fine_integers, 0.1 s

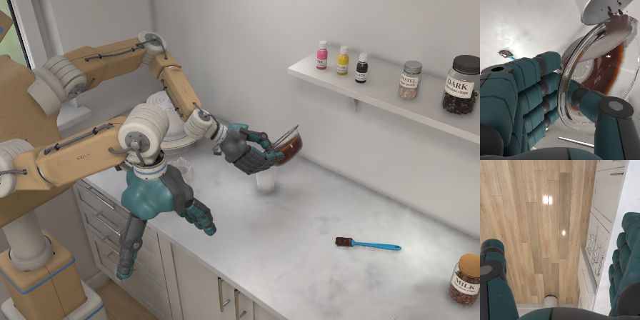R 634 68 469, -1 -1 -100, 0 100 -1, 156, tips 0 -96 181, 43 93 184, 14 93 184, -14 93 184, -43 93 184. L 409 687 218, 59 60 -54, -48 80 36, 0, tips 0 14 179, 43 -9 183, 14 -10 183, -14 -9 183, -43 -9 183. Camera 1253 -347 1207, -55 58 -60, 74 67 -3
63398,6847,46897,-38,-31353,92,15640,0,-9582,18063,4273,9286,18368,1424,9286,18368,-1424,9286,18368,-4273,9286,18368,40901,68662,21784,-3866,21952,7032,0,0,1444,17929,4273,-946,18309,1424,-955,18312,-1424,-947,18309,-4273,-940,18307

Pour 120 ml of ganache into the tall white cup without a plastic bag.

63387,6835,46910,-39,-31355,93,15640,0,-9581,18064,4273,9284,18368,1424,9284,18368,-1424,9284,18368,-4273,9284,18368,40867,68647,21941,-3799,21909,7162,0,0,-1151,16503,4273,213,17808,1424,88,17866,-1424,91,17865,-4273,215,17807
